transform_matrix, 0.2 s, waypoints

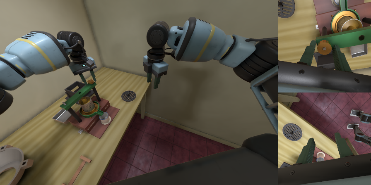R 523 -155 280, 0 0 -100, -95 -30 0, 46. L 658 170 242, 0 -1 -100, -50 87 0, 40. Base. Head -12 45. Camera 186 -17 571, 69 -15 -71, -21 -98 0
right matrix: 0.300 -0.954 0.000 0.523 -0.954 -0.300 -0.004 -0.155 0.003 0.001 -1.000 0.280; gripper: 0.046
left matrix: -0.867 -0.498 -0.004 0.658 -0.498 0.867 -0.005 0.170 0.006 -0.002 -1.000 0.242; gripper: 0.040
base: 0.000 0.000 0.000
head: -0.209 0.784

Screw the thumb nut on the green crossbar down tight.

right matrix: 0.299 -0.954 -0.007 0.523 -0.954 -0.299 0.006 -0.155 -0.008 0.005 -1.000 0.280
left matrix: -0.134 -0.991 0.009 0.658 -0.991 0.134 -0.002 0.169 0.000 -0.009 -1.000 0.243
head: -0.206 0.784
